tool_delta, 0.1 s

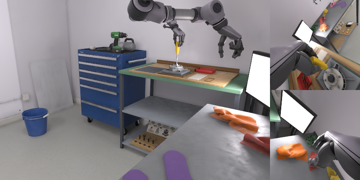R 441 124 1008, 0 100 0, 100 0 -3, 41, tips 15 19 124, 23 75 126, 5 75 125, -11 40 66, -27 38 59. L 355 142 1782, 5 100 4, -54 -1 84, 20, tips 15 -28 124, 22 -64 125, 5 -62 125, -12 -43 56, -28 -40 50. Base. Camera 1243, 0 29 96, 100 -1 0

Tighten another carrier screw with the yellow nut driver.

R499500500500500500501t500500500i500500500m500501500r500500500l500500500 L501501503505502561485t504463484i498524490m500514494r500500500l500500500 B500500500
